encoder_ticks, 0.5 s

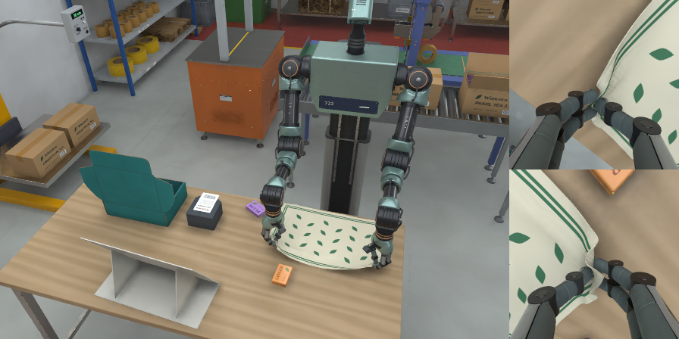R joints 22 -5 75 -5 -97 48, 538 -199 49, 0 0 -100, 69 -73 0, 0, tips 0 -10 147, 12 7 148, -12 6 148. L joints 25 -5 71 -5 -96 45, 552 199 50, 0 0 -100, -73 -69 0, 0, tips 0 9 146, 12 -4 147, -12 -3 148. Torso joints 811. Base. Camera 1630 103 1297, -74 -25 -62, -29 96 -4
2299,1990,2902,1996,946,2595,0,0,-10,147,12,7,148,-12,6,148,2330,1992,2857,1994,960,2559,0,0,9,146,12,-4,147,-12,-3,148,811,0,0,2048

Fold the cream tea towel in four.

2280,1986,2959,1990,907,2591,0,0,6,139,12,-6,142,-12,-4,142,2309,1989,2917,1990,919,2554,0,0,-5,140,12,7,142,-12,9,142,811,0,0,2048
